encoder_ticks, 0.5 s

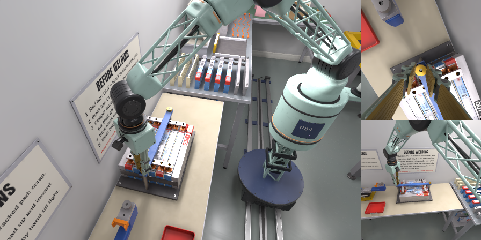R joints 51 53 76 0 51 162, 620 -729 187, 0 0 -100, -55 -84 0, 27. Torso joints 224. Camera 1043 -472 904, -70 -17 -70, -24 97 0
2628,2650,2917,2049,2625,3894,27,224

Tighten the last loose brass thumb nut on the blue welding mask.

2628,2652,2917,2048,2625,3929,39,224
